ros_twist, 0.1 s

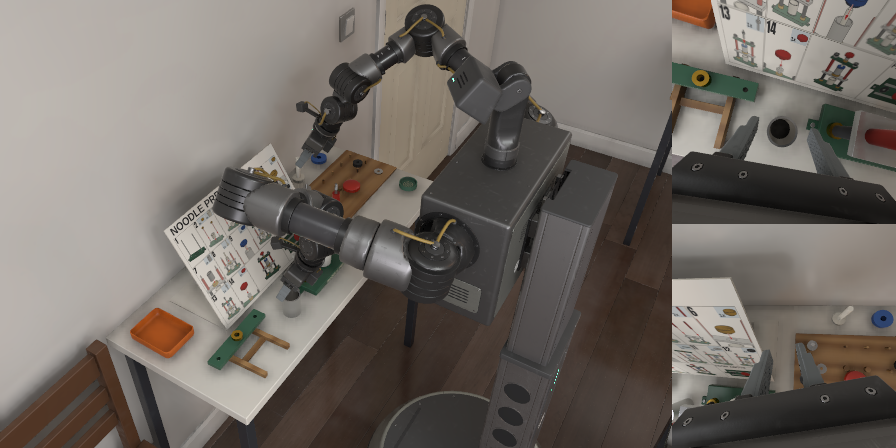R 643 -171 211, 49 13 -86, 25 -97 0, 33. L 465 158 92, 43 3 -90, 5 -100 0, 68. Base. Camera -260 1092 1322, 40 -64 -66, -85 -53 -1

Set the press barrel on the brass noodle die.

right_twist: {linear: {x: 0.133, y: -0.162, z: -0.097}, angular: {x: 0.00, y: -0.01, z: 0.06}}
right_gripper: {position: 0.033}
left_twist: {linear: {x: 0.000, y: 0.000, z: 0.000}, angular: {x: 0.00, y: 0.00, z: 0.00}}
left_gripper: {position: 0.068}
cmd_vel: {linear: {x: 0.000, y: 0.000}, angular: {z: 0.00}}
